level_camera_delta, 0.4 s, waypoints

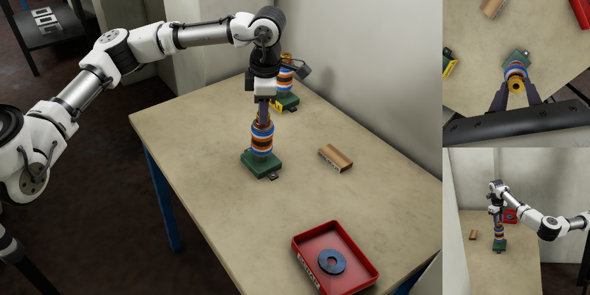R 79 536 673, 0 100 0, -6 0 -100, 33. Base. Camera 716, -3 69 72, 100 4 0

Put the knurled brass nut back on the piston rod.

R500501501501499500515 B500500500
